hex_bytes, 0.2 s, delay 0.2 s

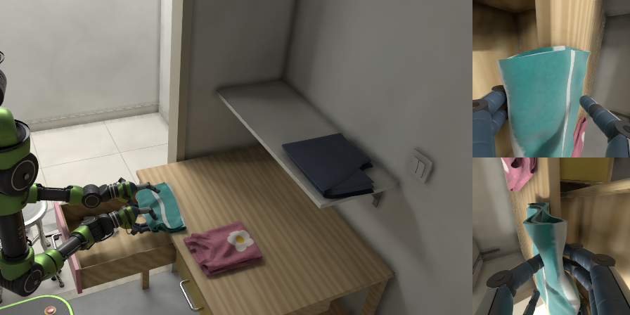R -179 1330 1418, 76 47 45, -40 88 -24, 7, tips 0 -10 143, 12 14 146, -12 14 146. L -212 1352 1563, 79 53 30, 51 -85 14, 80, tips 0 49 145, 12 -49 147, -12 -48 147. Base. Camera 2104, 6 58 81, 99 -10 0

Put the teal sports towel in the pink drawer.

800800800800800800FFF8008008008008008008008008008048447F27EE7F47EA7BE8007B780080082A80080082D7FF800800800
